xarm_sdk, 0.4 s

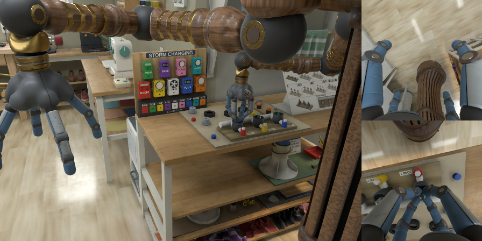R 515 -268 97, 0 0 -100, 97 24 -1, 12, tips 0 -14 178, 15 0 178, 0 18 178, -16 0 178. L 376 624 327, -1 0 -100, 100 -1 -1, 195, tips 0 110 179, 110 0 179, 0 -110 179, -110 0 179. Camera -231 768 639, 68 -60 -41, -66 -75 0
right.set_servo_cartesian([515.4, -268.2, 96.6, -179.7, 0.1, 103.6])
right.set_gripper_position(54)
right.move_thumb(0.0, -14.2, 178.1)
right.move_index(15.4, -0.3, 178.5)
right.move_middle(-0.2, 17.8, 178.1)
right.move_ring(-16.4, 0.2, 178.3)
left.set_servo_cartesian([375.7, 624.3, 326.6, -179.7, 0.0, 89.3])
left.set_gripper_position(850)
left.move_thumb(0.0, 109.7, 178.9)
left.move_index(109.8, 0.0, 178.8)
left.move_middle(0.0, -109.8, 178.8)
left.move_ring(-109.8, 0.0, 178.8)

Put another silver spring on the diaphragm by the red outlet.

right.set_servo_cartesian([515.5, -268.2, 96.7, -179.7, 0.0, 103.6])
right.set_gripper_position(67)
right.move_thumb(0.0, -16.1, 178.3)
right.move_index(18.1, -0.4, 178.9)
right.move_middle(-0.2, 19.0, 178.1)
right.move_ring(-19.0, 0.2, 178.6)
left.set_servo_cartesian([375.7, 624.3, 326.5, -179.7, 0.0, 89.3])
